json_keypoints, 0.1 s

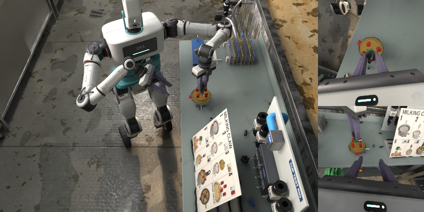R 408 48 196, 45 62 -64, 81 -59 0, 60. L 430 249 146, 1 0 -100, -19 98 0, 29. Base. Camera 1321 -347 1327, -58 21 -79, 40 91 -5
{"right": {"points": [354.3, -26.9, 273.0, 375.5, 71.4, 196.2, 440.5, 24.4, 195.9]}, "left": {"points": [429.9, 249.5, 266.2, 426.0, 273.1, 146.2, 435.0, 225.3, 146.3]}, "base": [0.0, 0.0, 0.000]}

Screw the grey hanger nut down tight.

{"right": {"points": [354.1, -27.0, 273.1, 375.3, 71.3, 196.3, 440.4, 24.3, 196.0]}, "left": {"points": [429.9, 249.2, 267.5, 435.6, 268.0, 147.5, 425.0, 230.6, 147.4]}}
